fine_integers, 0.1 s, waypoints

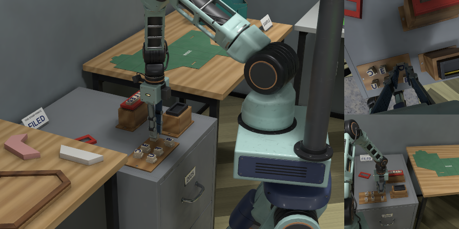R 392 -331 764, 0 -1 -100, -27 -96 1, 21. Base. Camera 40 1317 1694, 16 -87 -46, -98 -18 0
39206,-33064,76446,31019,-4348,-9,2097,0,0,0

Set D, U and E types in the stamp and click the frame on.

37696,-36758,81950,29423,-10725,-44,1705,68,-32,0
